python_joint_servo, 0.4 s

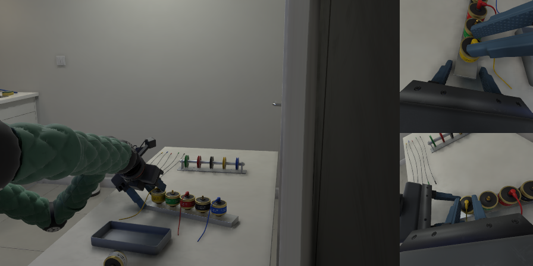R joints 111 -1 -105 98 -108 29 47, 636 447 74, 23 74 -63, 95 -30 0, 26. L joints 3 50 21 136 -119 88 12, 603 461 19, 69 -20 -69, -27 -96 0, 64. Torso joints 468. Camera 999 -639 491, -20 95 -22, 98 21 -1
right.servo_j([1.930, -0.025, -1.829, 1.715, -1.883, 0.506, 0.822])
right.gripper.move(0.026)
left.servo_j([0.047, 0.881, 0.374, 2.378, -2.075, 1.539, 0.208])
left.gripper.move(0.064)
torso.move(0.468)

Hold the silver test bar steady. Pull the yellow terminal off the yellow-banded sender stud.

right.servo_j([1.930, -0.026, -1.830, 1.714, -1.881, 0.506, 0.821])
right.gripper.move(0.000)
left.servo_j([0.045, 0.879, 0.373, 2.376, -2.076, 1.536, 0.206])
left.gripper.move(0.040)
